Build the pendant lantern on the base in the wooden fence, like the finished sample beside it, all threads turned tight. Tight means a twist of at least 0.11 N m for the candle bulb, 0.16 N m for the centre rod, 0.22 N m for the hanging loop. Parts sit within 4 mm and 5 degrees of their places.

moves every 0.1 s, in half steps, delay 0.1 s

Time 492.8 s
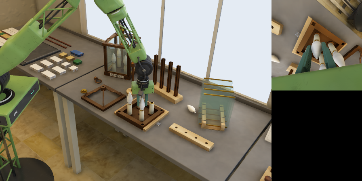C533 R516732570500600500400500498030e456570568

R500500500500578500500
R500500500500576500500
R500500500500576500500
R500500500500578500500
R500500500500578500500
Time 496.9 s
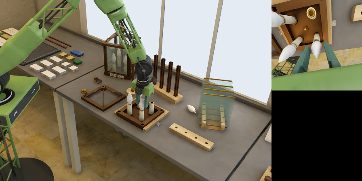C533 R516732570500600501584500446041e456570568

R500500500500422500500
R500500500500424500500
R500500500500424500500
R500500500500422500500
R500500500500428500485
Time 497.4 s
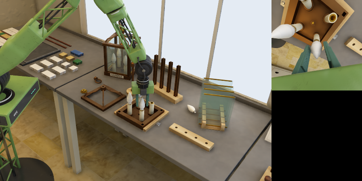C533 R516732570500600501599500515041e456570568

R500500500499454499500
hold
hold
hold
hold
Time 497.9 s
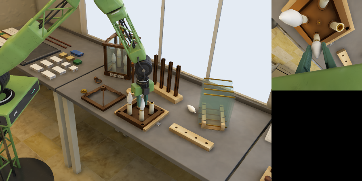C533 R516732570500600500588499548031e456570568

R500500500500506500495
R500500500500532500500
R500500500500560500500
R500500500501574501500
R500500500501578501500
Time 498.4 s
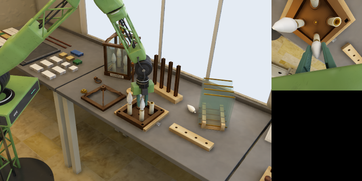C533 R516732570501600500598499520030e456570568

R500500500500578500500
R500500500500578500500
R500500500501578501500
R500500500501576501500
R500500500501576501500
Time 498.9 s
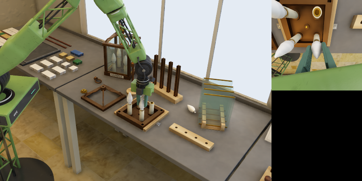C533 R516733570501600500586500450030e456570568

R500500500501578501500
R500500500501578501500
R500500500501578501500
R500500500501578501500
R500500500501578501500
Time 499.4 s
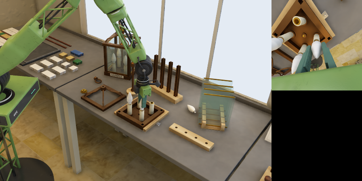C533 R516733570500600500532500405030e456570568

R500500500503576500500
R500500500503576500500
R500500500503578500500
R500500500501578499500
R500500500501578499500
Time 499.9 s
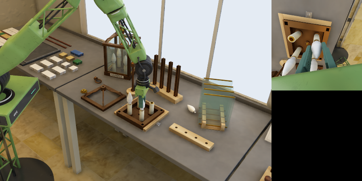C533 R516733570500600500461500408030e457570568

R500500500503578500500
R500500500503576500500
R500500500501576499500
R500500500500578500500
R500500500500578500500
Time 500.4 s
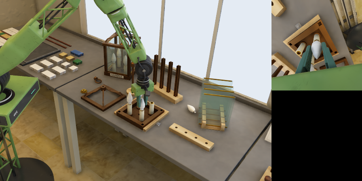C533 R516733570500600500410500456030e457570568

R500500500500576500500
R500500500500576500500
R500500500500578500500
R500500500500578500500
R500500500500578500500
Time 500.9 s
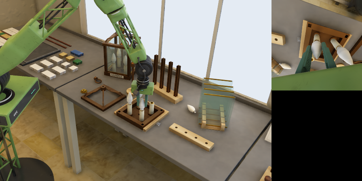C533 R516733570500600500404500527030e457570568

R500500500500576500500
R500500500500576500500
R500500500500578500500
R500500500500578500500
R500500500500572500511
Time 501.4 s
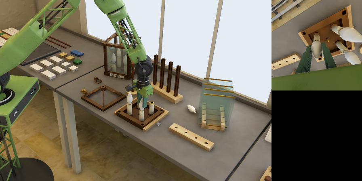C533 R516733570500600500445500584030e457570568

R500500500500544500500
R500500500500516500500
hold
hold
hold
R500500500500468500500
